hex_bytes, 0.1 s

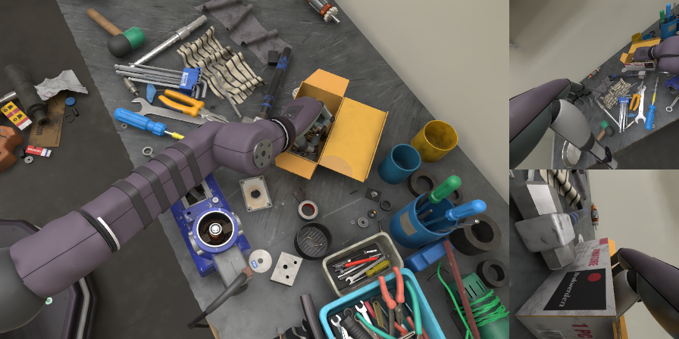R 185 663 384, 68 73 2, 21 -22 95, 0, tips 17 31 122, 17 51 123, 7 36 70, -9 34 61, -23 34 55. L -286 357 489, 0 100 0, -87 0 -49, 114, tips 15 24 137, 21 -109 141, 4 -109 140, -13 -110 136, -28 -111 118. Camera 690, 6 91 41, 100 -7 0

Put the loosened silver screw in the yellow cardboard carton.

800800800800800800FFF8007E68007FF81B8028008008008008008008008007ED800800800800800800000800800800800800800800800800800800800800800800
